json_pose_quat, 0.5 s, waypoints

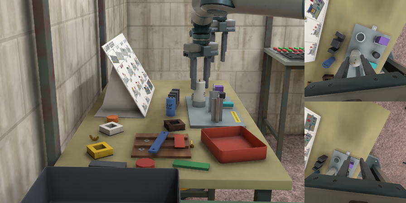R 423 -341 167, 0 0 -100, -97 -26 0, 38. L 513 -157 95, 0 0 -100, -89 -46 0, 44. Base. Camera 645 1239 454, 4 -96 -29, -100 -4 0
{"right": {"position": [0.423, -0.341, 0.167], "rotation": [0.001, -0.792, 0.610, 0.000], "gripper": 0.038}, "left": {"position": [0.513, -0.157, 0.095], "rotation": [0.002, -0.853, 0.521, 0.000], "gripper": 0.044}, "base": [0.000, 0.000, 0.000]}

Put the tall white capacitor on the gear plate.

{"left": {"position": [0.512, -0.157, 0.084], "gripper": 0.041}}
